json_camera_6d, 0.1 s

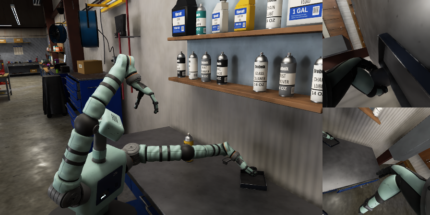R -64 4 1077, -3 96 26, 88 15 -45, 81, tips 13 -10 103, 18 89 104, 3 90 105. L 540 378 1527, 84 52 17, -6 -23 97, 40, tips 13 -13 104, 19 -66 105, 3 -66 105. Camera 808, -3 -97 -23
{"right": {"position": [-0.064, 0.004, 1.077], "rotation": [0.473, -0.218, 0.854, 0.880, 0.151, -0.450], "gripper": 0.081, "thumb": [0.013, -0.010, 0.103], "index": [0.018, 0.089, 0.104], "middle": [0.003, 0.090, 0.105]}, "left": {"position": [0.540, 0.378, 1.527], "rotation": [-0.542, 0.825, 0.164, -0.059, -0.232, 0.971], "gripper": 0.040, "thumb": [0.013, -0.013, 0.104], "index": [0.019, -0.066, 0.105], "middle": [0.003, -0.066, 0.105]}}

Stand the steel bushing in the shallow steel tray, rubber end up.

{"right": {"position": [-0.064, 0.004, 1.078], "rotation": [0.473, -0.218, 0.854, 0.880, 0.151, -0.450], "gripper": 0.081, "thumb": [0.013, -0.010, 0.103], "index": [0.018, 0.089, 0.104], "middle": [0.003, 0.090, 0.105]}, "left": {"position": [0.539, 0.377, 1.527], "rotation": [-0.542, 0.824, 0.164, -0.060, -0.232, 0.971], "gripper": 0.026, "thumb": [0.016, -0.048, 0.092], "index": [0.017, -0.042, 0.098], "middle": [0.004, -0.052, 0.101]}}
